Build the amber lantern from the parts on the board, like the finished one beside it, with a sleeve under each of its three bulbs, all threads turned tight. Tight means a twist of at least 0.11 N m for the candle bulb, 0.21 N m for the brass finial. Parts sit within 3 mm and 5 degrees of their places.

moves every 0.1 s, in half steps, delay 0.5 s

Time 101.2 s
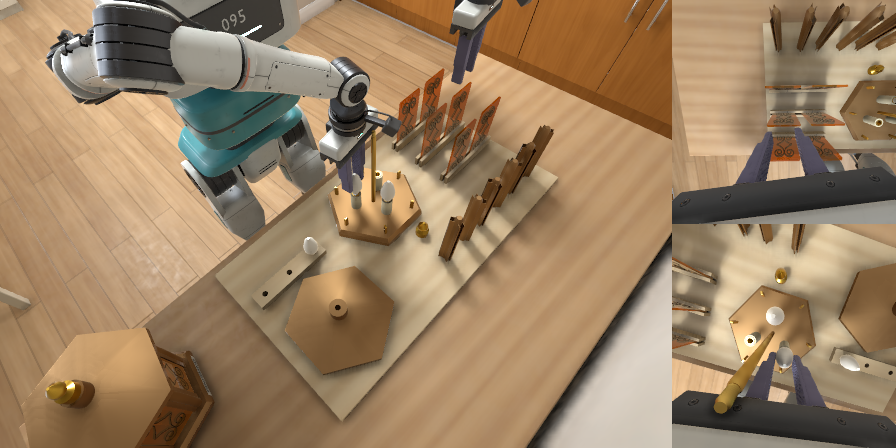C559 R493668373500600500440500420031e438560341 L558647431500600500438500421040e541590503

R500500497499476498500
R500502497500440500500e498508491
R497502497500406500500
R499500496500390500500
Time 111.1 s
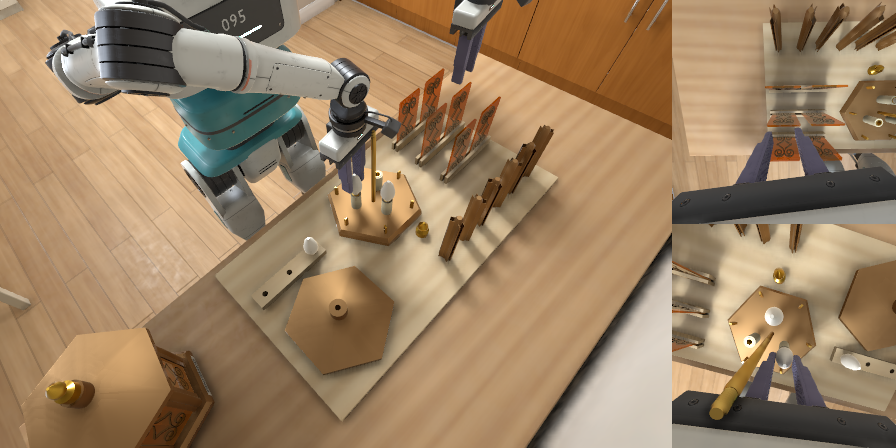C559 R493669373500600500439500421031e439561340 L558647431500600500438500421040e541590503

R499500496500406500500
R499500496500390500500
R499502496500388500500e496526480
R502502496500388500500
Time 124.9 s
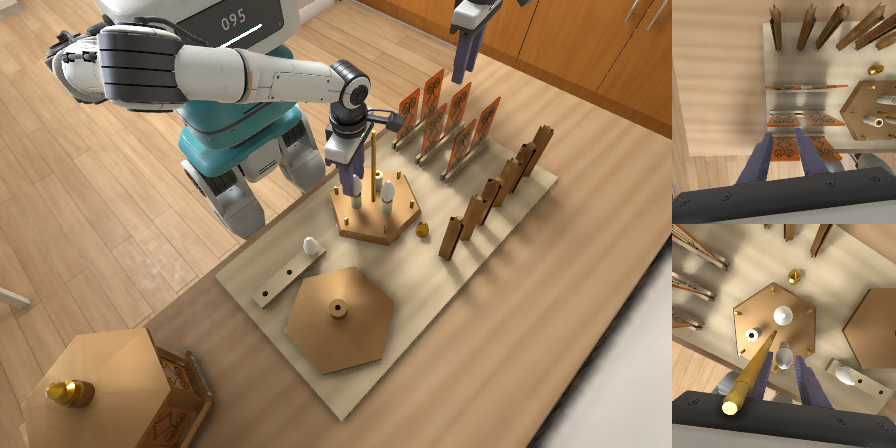C559 R493670373500600500464500407041e438564338 L558647431500600500438500421040e541590503

R502500496500420500500
R502500499500452500500
R500500500500484500500
R500500500
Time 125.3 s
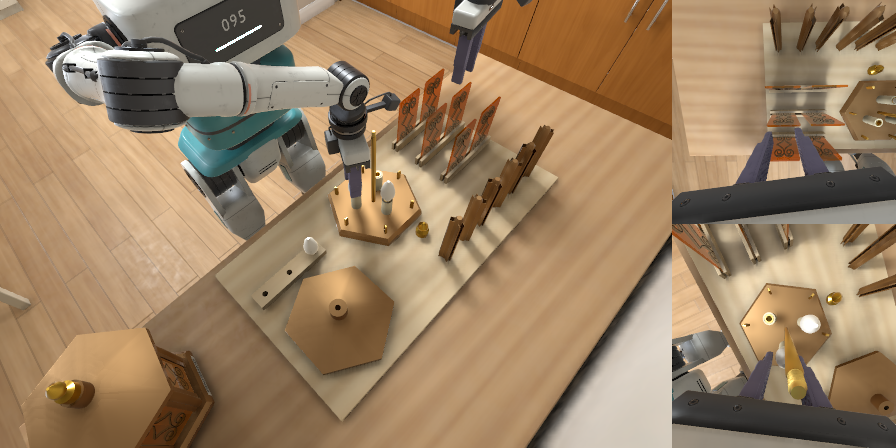C559 R493670372500600500530500405041e437568334 L558647431500600500438500421040e541590503

hold
R500500500501500502486
hold
R500500500500502500500
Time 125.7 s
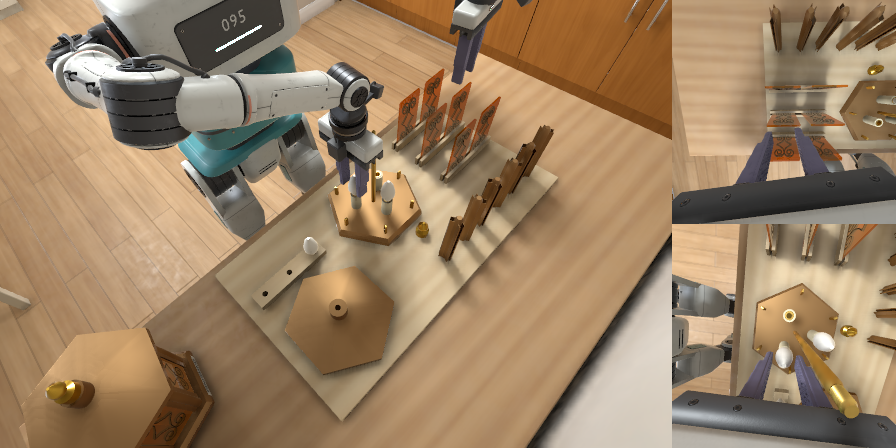C559 R493670371500600500570500429041e437572332 L558647431500600500438500421040e541590503

R500500500499510498500e502490506
R500500500500524500500
R500500503500550500495
R500500503499574498500
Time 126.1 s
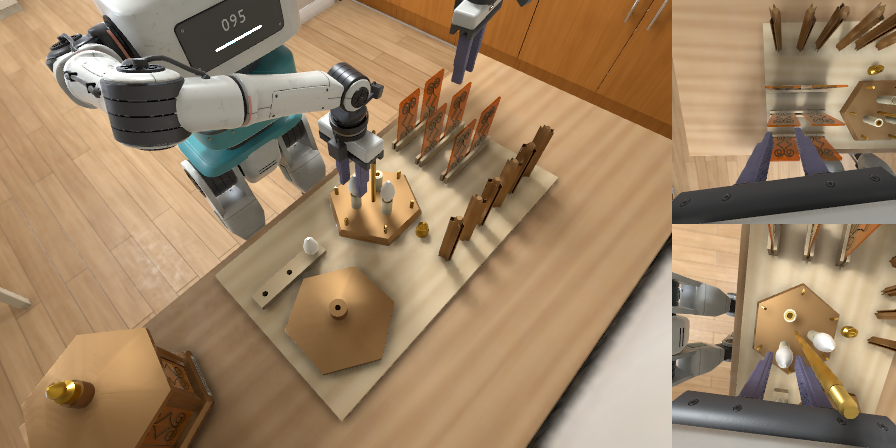C559 R493670371499600500570501429037e437572332 L558647431500600500438500421040e541590503

R500500503500584500500
R500500503500586500500
R501500504500588500500e507476520
R503500503500588500500
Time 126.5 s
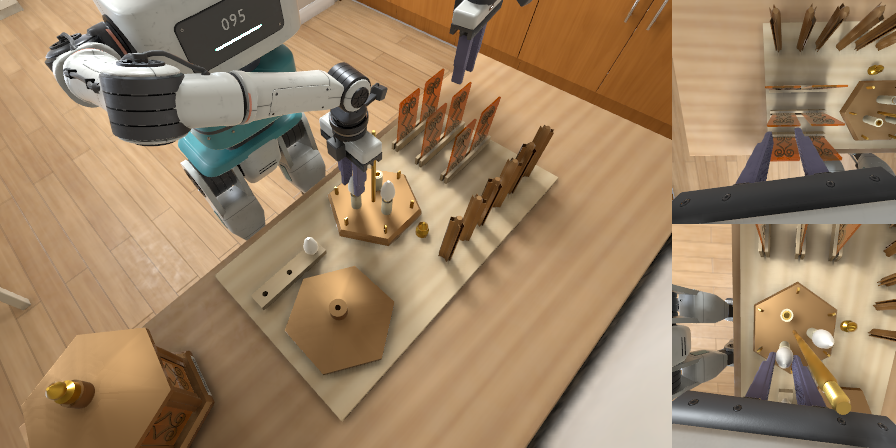C559 R493670372499600500559501420031e437571332 L558647431500600500438500421040e541590503

R503500503500588500500
R503500503498582501500
R501500502498552501500
hold
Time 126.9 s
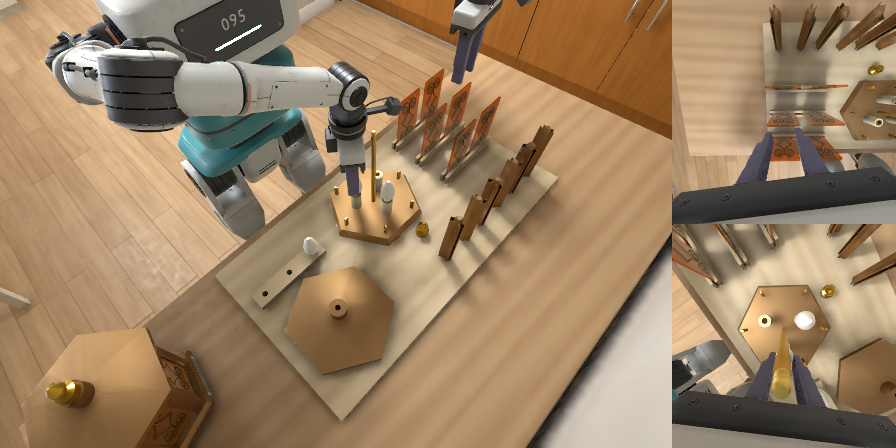C559 R493670372500600501500501400031e437568334 L558647431500600500438500421040e541590503

hold
R500500500500504500500
hold
R500500500500504500510
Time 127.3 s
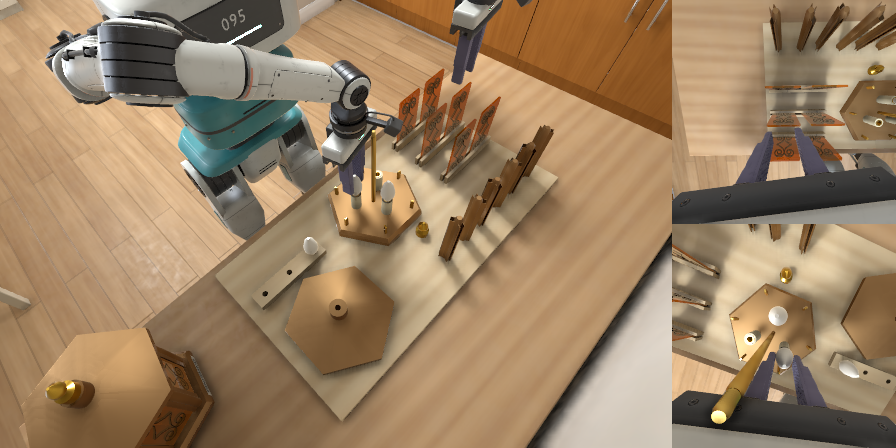C559 R493670373499600500443500418031e439563339 L558647431500600500438500421040e541590503

hold
hold
hold
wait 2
R500482500500500500503
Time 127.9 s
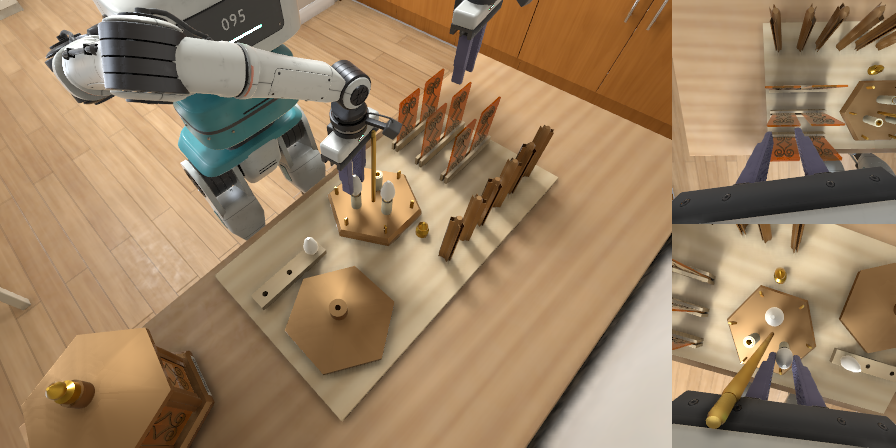C559 R493670373499600500440500420031e439563339 L558647431500600500438500421040e541590503

R500458500
R497436500
R493428495500506500500
R474442483500526500500
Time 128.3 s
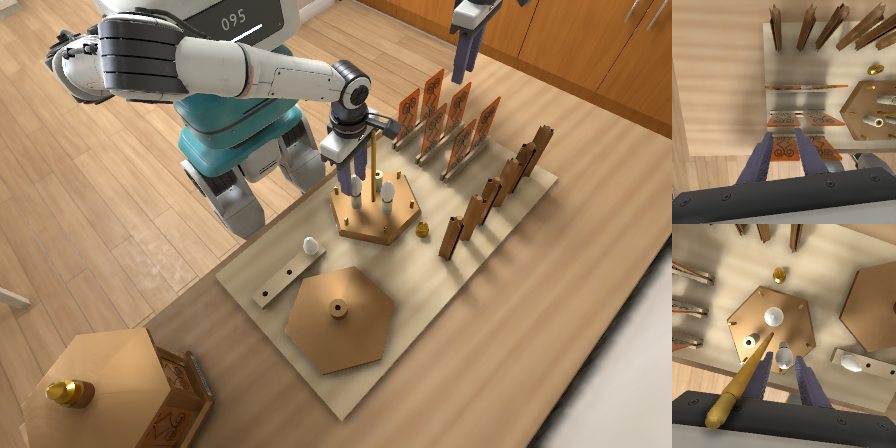C559 R493670373499600500439500421041e439563339 L558647431500600500438500421040e541590503

R451468468500550500500
R437496449500572500500
R429516434501586502500e440466483
R433530426501588502500
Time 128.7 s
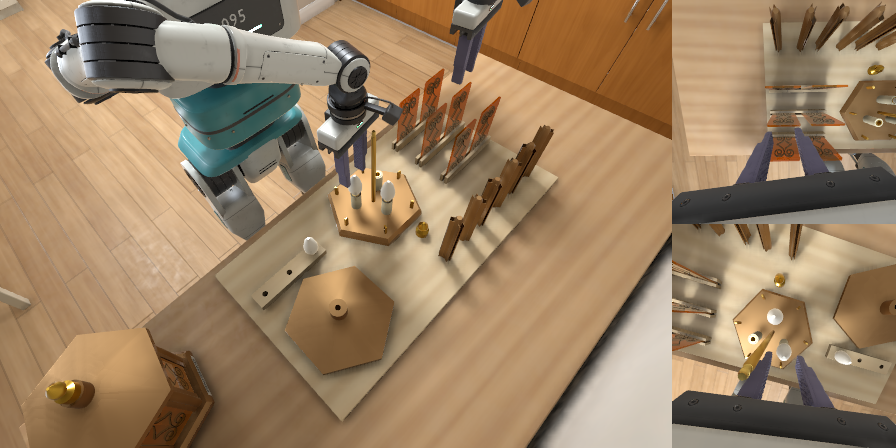C559 R493659373500600500439500421044e436559339 L558647431500600500438500421040e541590503

R443540422498584501500e456496474
R455552427498574501500e466528455
R467556438500562500500e471550446
R481548460500538500500e483548456
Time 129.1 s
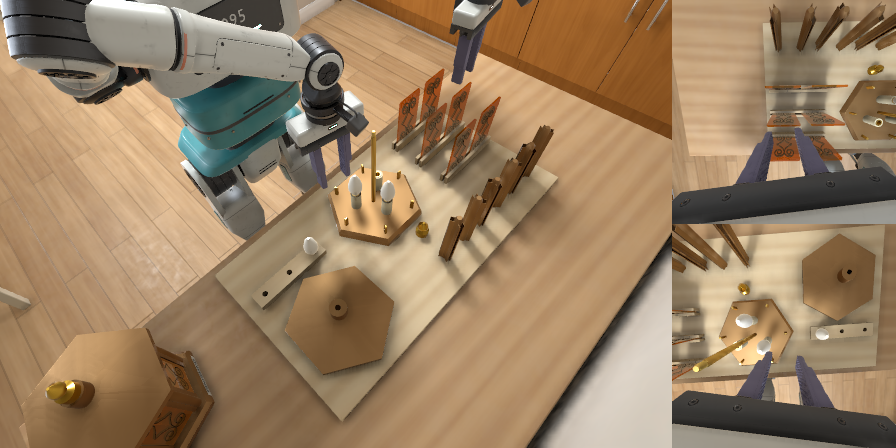C559 R482654364500600500411500454044e425550335 L558647431500600500438500421040e541590503

R491534481498516501500e495538473
R498516494498506501500e501520489
Re500506497
hold
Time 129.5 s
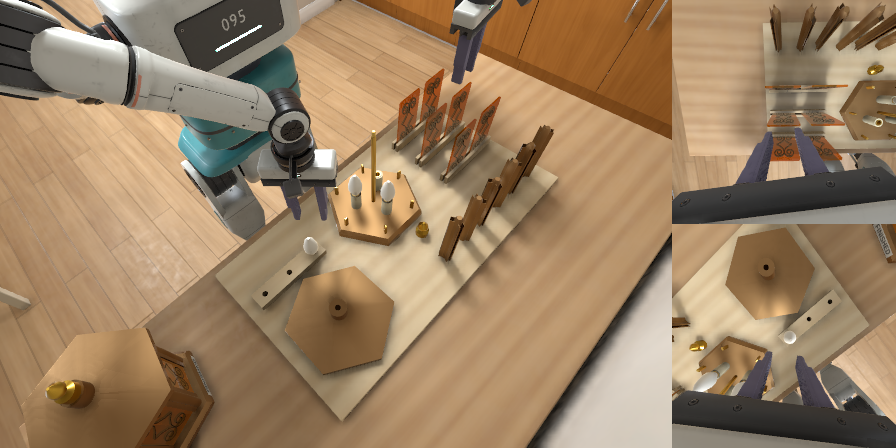C559 R470664348500600500401500514044e415549329 L558647431500600500438500421040e541590503

R500500500
hold
hold
R500514503e503516492
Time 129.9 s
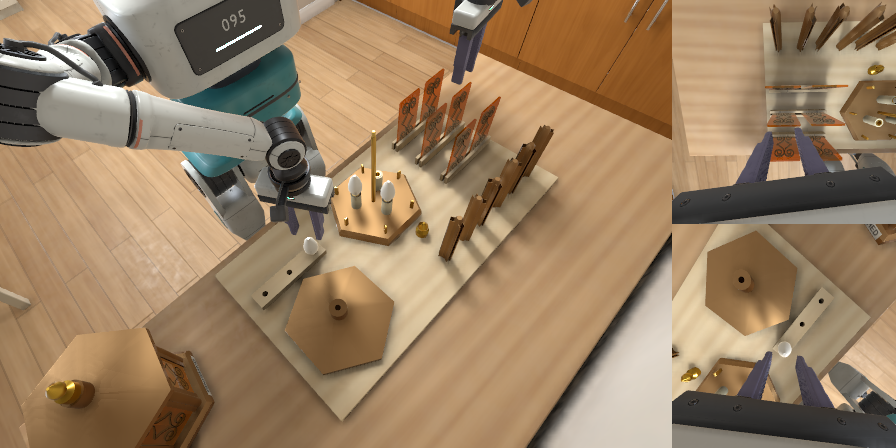C559 R468670343500600500404500527044e412558322 L558647431500600500438500421040e541590503

R501530504e505536482
R500548503e506554476
R500558500e505564475
R500546500e501554480
R500528500e501534489
R500512500
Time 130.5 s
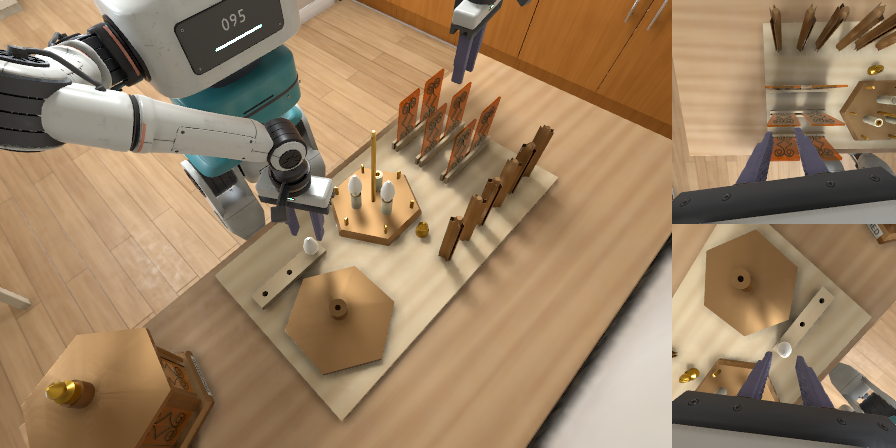C559 R468672344499600500404499527044e412559321 L558647431500600500438500421040e541590503

R500504500
hold
hold
R500500500500500500483
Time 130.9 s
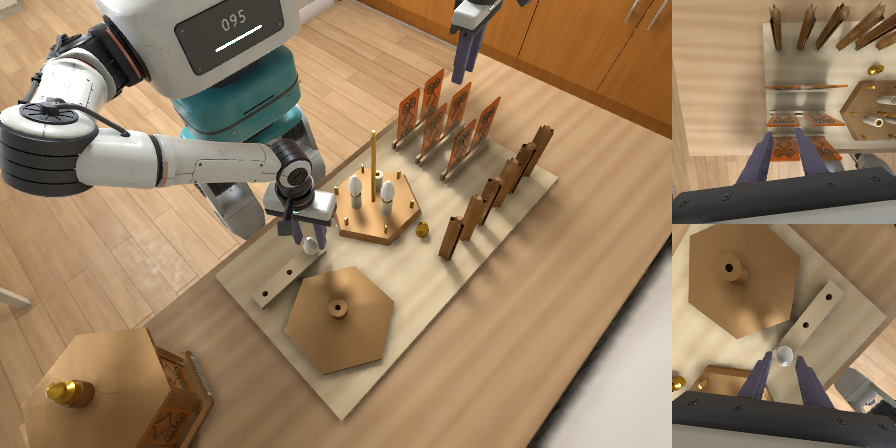C559 R468683344499600500404499527044e414572316 L558647431500600500438500421040e541590503

hold
hold
hold
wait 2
R500496500
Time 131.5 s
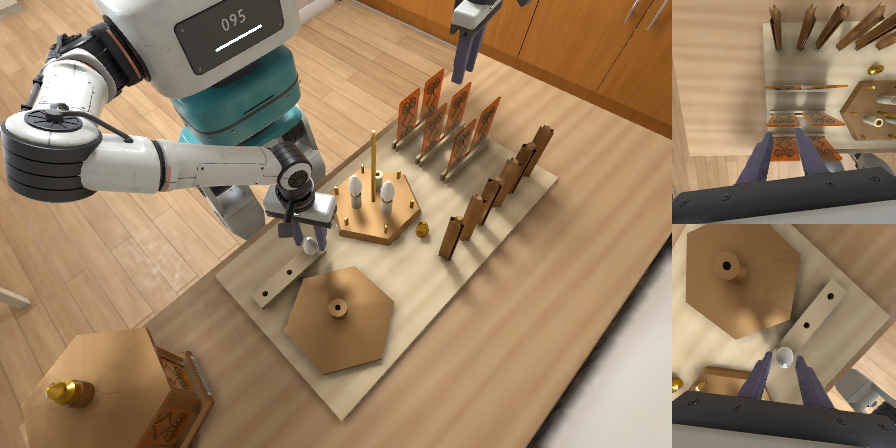C559 R468684344500600500404500527044e414573315 L558647431500600500438500421040e541590503

R500480500
R501462502
R502444506500496500500
R509434516500492500500
R523438541500480500500
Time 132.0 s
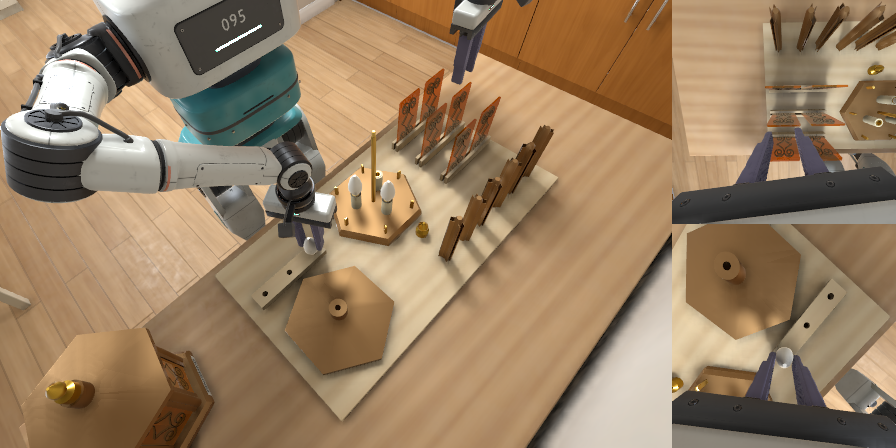C559 R468684344500600500404500527031e414573315 L558647431500600500438500421040e541590503

R532446570500466500500
R531458587498462501500
R525468595501460502500
R525474598503458500500
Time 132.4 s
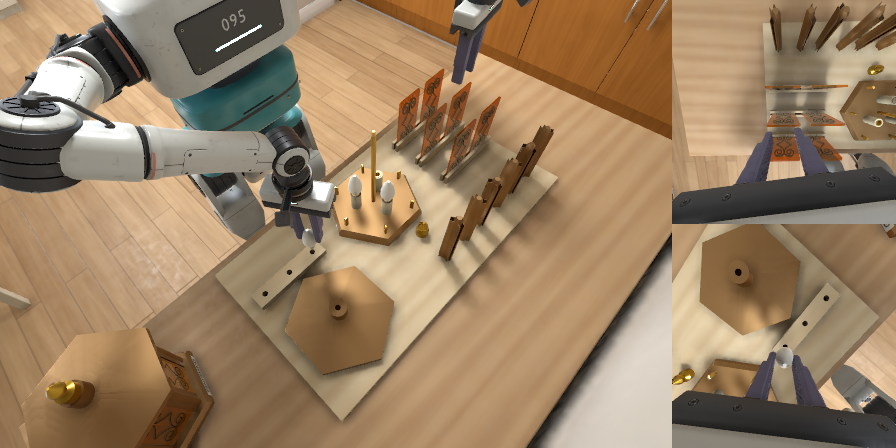C559 R469674345500600500403500525031e411569316 L558647431500600500438500421040e541590503

R532478597502458499500
R546482590500456500500
R561488579500456500500
R581496554502458499500
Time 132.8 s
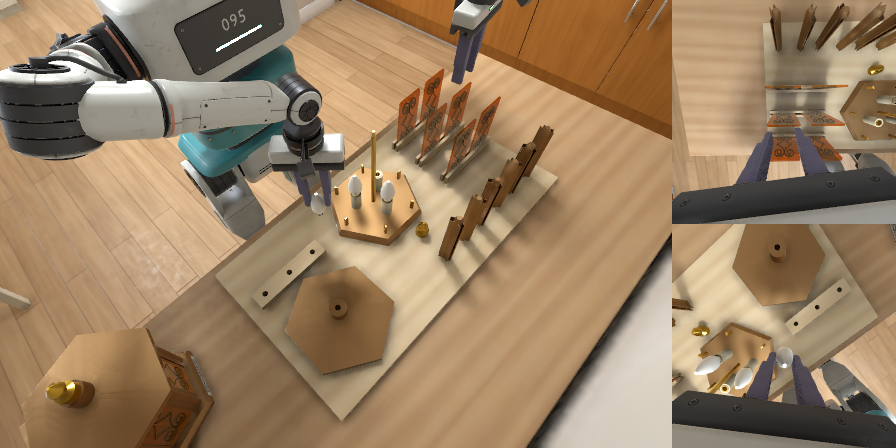C559 R475663361500600499400500500031e418563321 L558647431500600500438500421040e541590503

R593502528502462499500
R589512507502470499500
R574520494500480497500
R545524490500488497500
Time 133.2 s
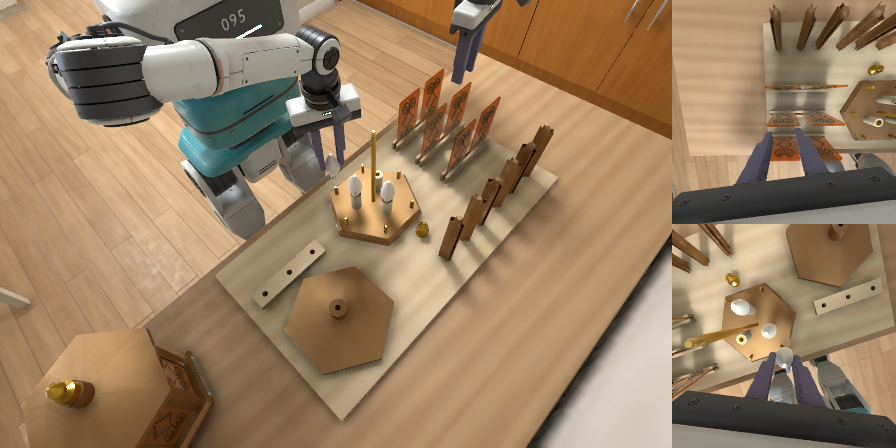C559 R483658382499600499406499467031e432563332 L558647431500600500438500421040e541590503

R518522493
R506514495
hold
R500500500
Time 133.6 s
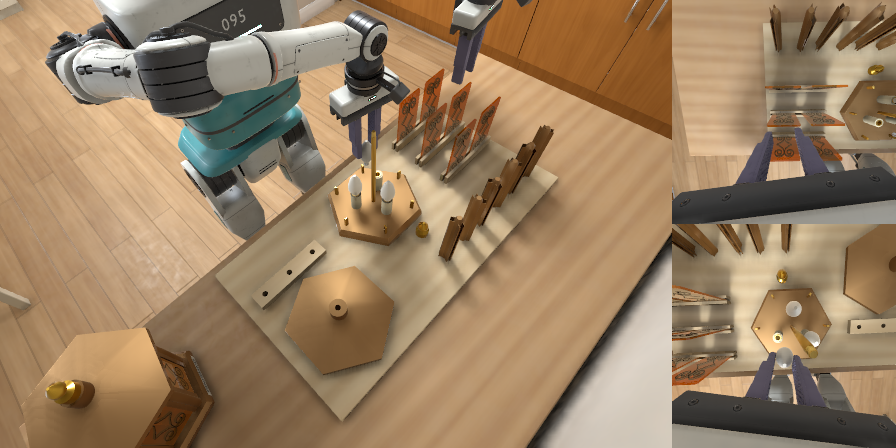C559 R502659388499600500418499443031e445571342 L558647431500600500438500421040e541590503

hold
hold
hold
R500502500
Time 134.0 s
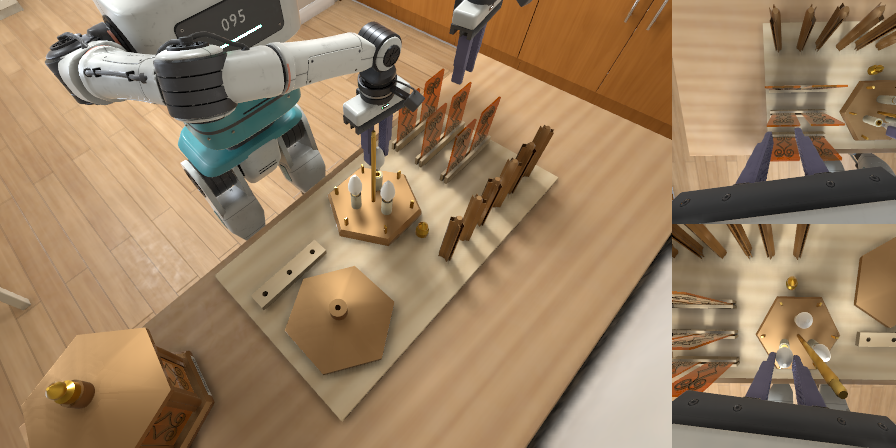C559 R506663387500600500420500440031e448575344 L558647431500600500438500421040e541590503

R502508499
R502512499
R500510500
R500510500
R499512498
R499512498
R500510500
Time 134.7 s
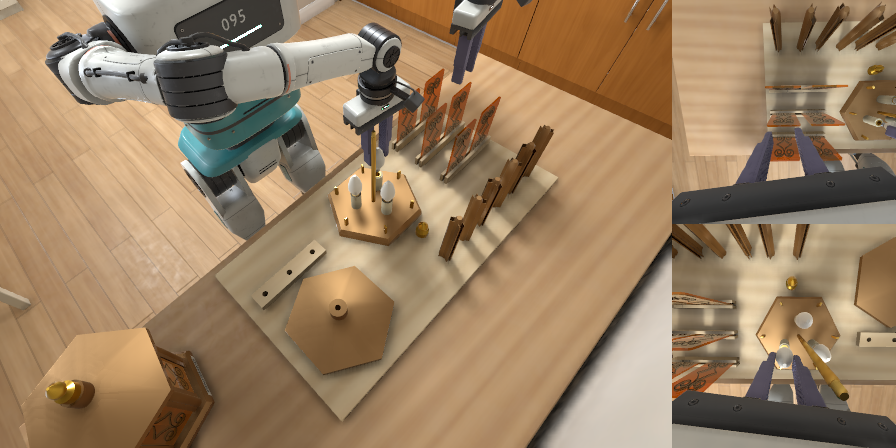C559 R507664387500600500420500440031e448575344 L558647431500600500438500421040e541590503

R500508500
hold
R500500500
hold
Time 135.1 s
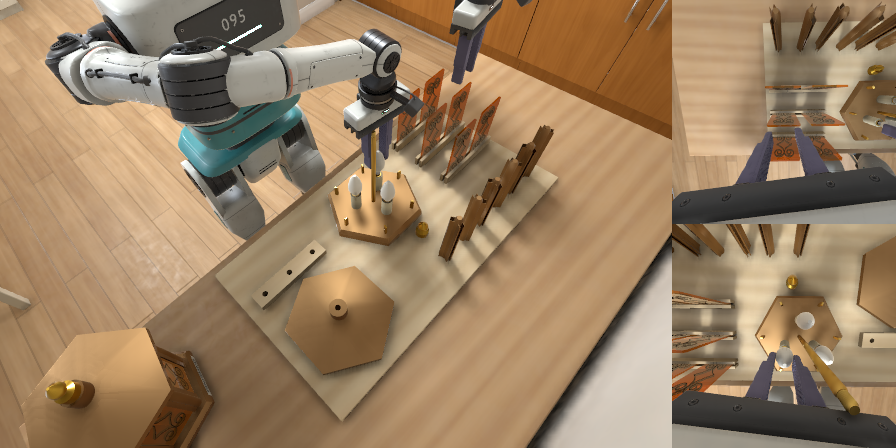C559 R507666386500600500420500440031e448577344 L558647431500600500438500421040e541590503

hold
hold
hold
hold
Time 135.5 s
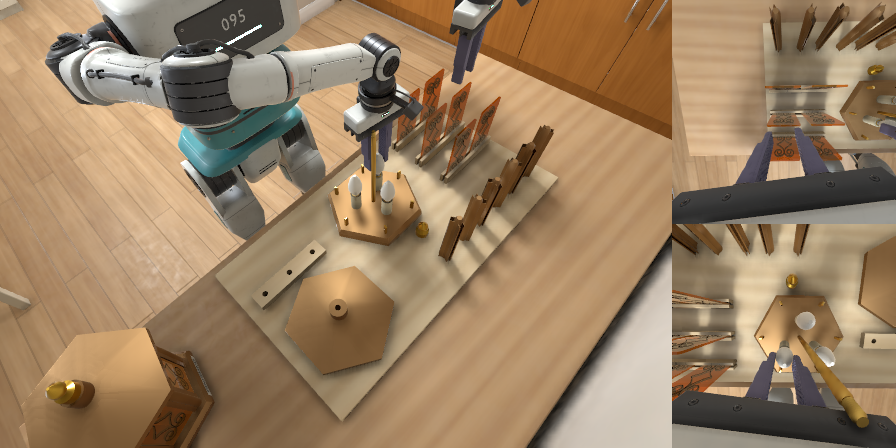C559 R506668386500600500420500440031e448577345 L558647431500600500438500421040e541590503

R503500500500548500500
R504500502500598500500
R506500500500612500500
R506500500500612500500
R504500499498614501500
R504500499498606501500
R502500499500566500500
R500500500500522500500
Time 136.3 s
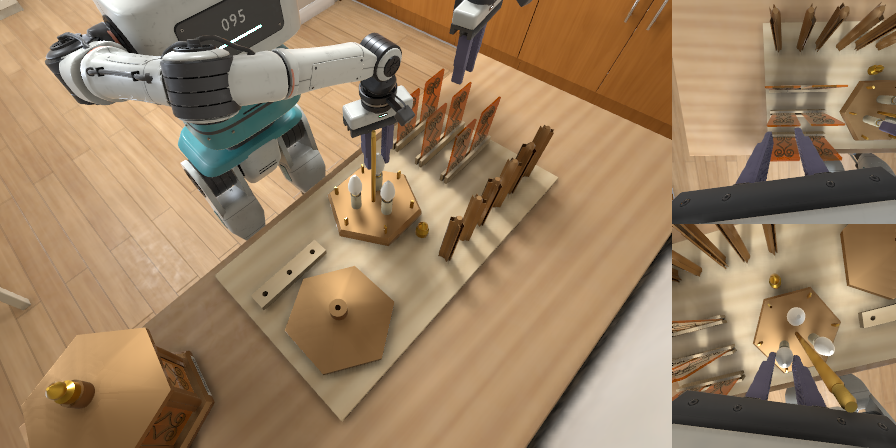C559 R507668387500600500404500473031e449576346 L558647431500600500438500421040e541590503

R500500500
hold
R500500500500500500510
R500500500500500500509
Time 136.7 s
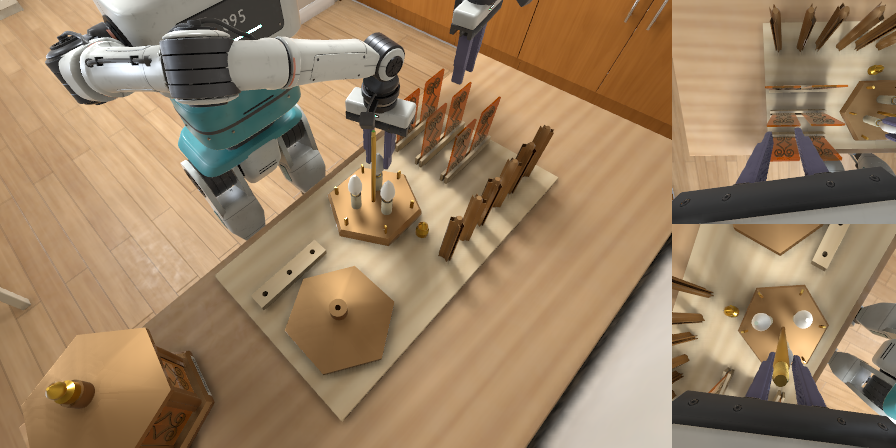C559 R508668387500600500416500554031e449572349 L558647431500600500438500421040e541590503

R500500500500498500500
R500500500500490500500
R498500501500476500500
R496500501500442500500
R496500501500410500500
R497500500500398500500
R497500500500394500500
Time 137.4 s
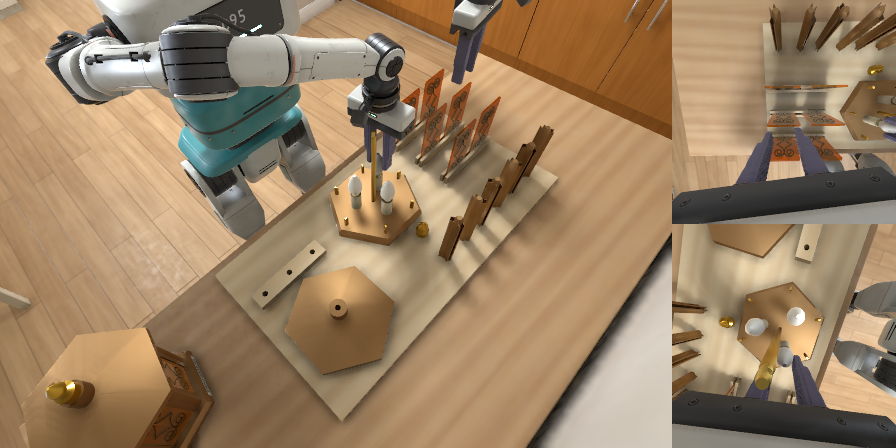C559 R508668386500600500422500562031e449572349 L558647431500600500438500421040e541590503

R496500498500394500500
R494500500500402500500
R497500500500440500500
R500500500500478500500
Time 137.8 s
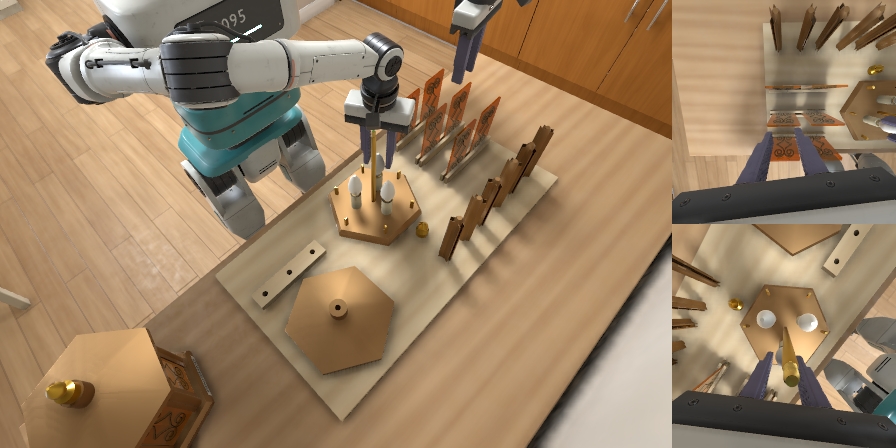C559 R507668387500600500403500524040e449574348 L558647431500600500438500421040e541590503

hold
hold
R500500500500502500488
R500500500500504500500
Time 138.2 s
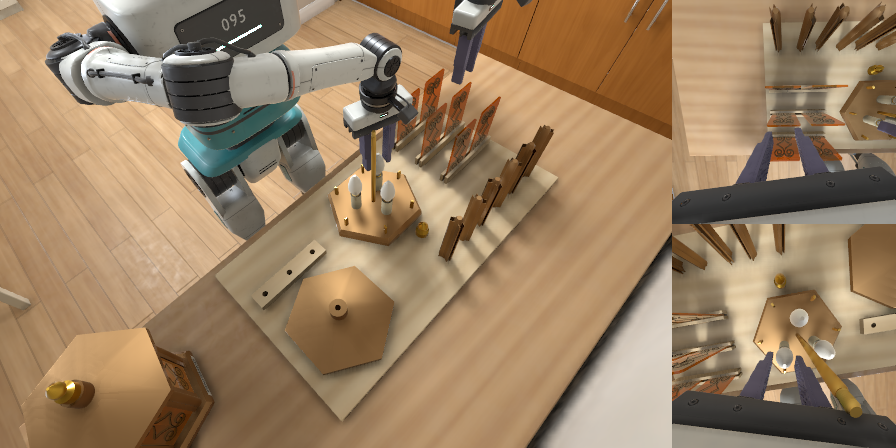C559 R507668387500600500415500448040e449578345 L558647431500600500438500421040e541590503

R500500500500510500500
R500500500500524500500
R503500500500558500500
R504500502500590500500
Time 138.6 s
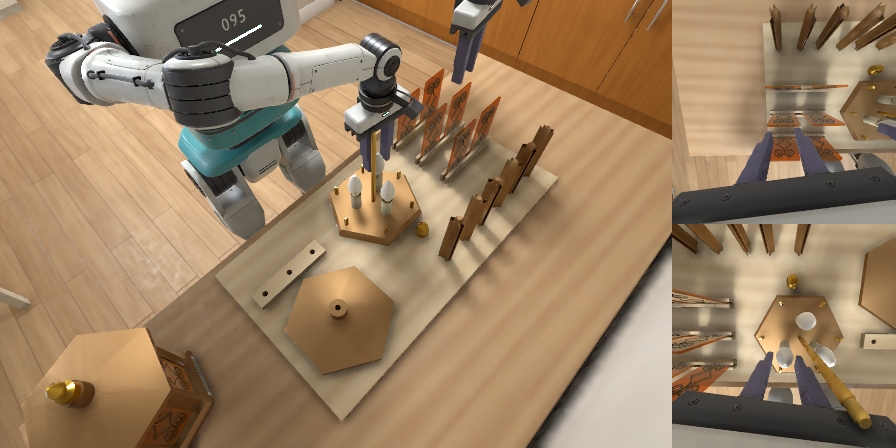C559 R507668387500600500420500440040e449578345 L558647431500600500438500421040e541590503

R506500500500604500496
R506500500500606500500
R504500499500606500500
R504500499498600501500
